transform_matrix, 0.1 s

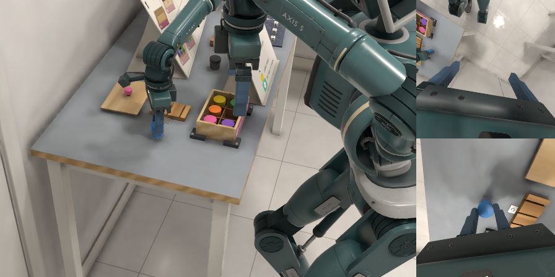R 498 -167 49, 1 0 -100, 20 -98 0, 34. L 352 223 440, 0 0 -100, 0 100 0, 110. Base. Camera 470 1058 1024, -7 -77 -64, -100 4 5
right matrix: 0.980 0.199 0.010 0.498 0.199 -0.980 0.000 -0.167 0.010 0.002 -1.000 0.049; gripper: 0.034
left matrix: -1.000 -0.002 0.000 0.352 -0.002 1.000 0.000 0.223 0.000 0.000 -1.000 0.440; gripper: 0.110
base: 0.000 0.000 0.000

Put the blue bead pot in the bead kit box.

right matrix: 0.988 0.156 0.010 0.497 0.156 -0.988 -0.001 -0.166 0.010 0.003 -1.000 0.086; gripper: 0.032
left matrix: -1.000 -0.002 0.001 0.352 -0.002 1.000 0.000 0.223 -0.001 0.000 -1.000 0.440
base: 0.000 0.000 0.001
